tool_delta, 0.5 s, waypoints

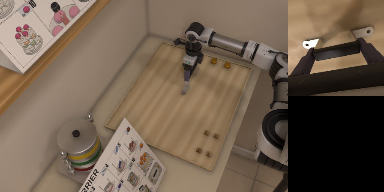R 163 1022 965, 0 100 0, 46 0 89, 91. Base. Camera 1954, -4 78 63, 100 5 0

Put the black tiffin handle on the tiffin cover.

R501497480500500500487
